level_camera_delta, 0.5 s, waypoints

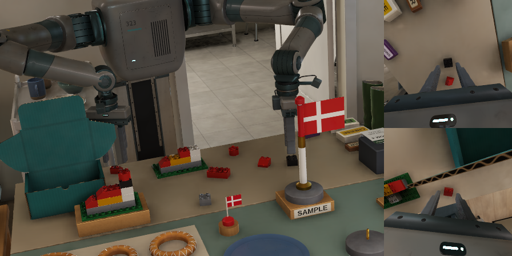R -322 784 1824, -1 100 -1, -98 -1 22, 50. L 214 772 1763, 0 100 0, -4 0 -100, 50. Base. Camera 832, -4 36 93, 99 10 0

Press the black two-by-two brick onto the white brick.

R500500500500500500500 L506512499500500499500 B500500500
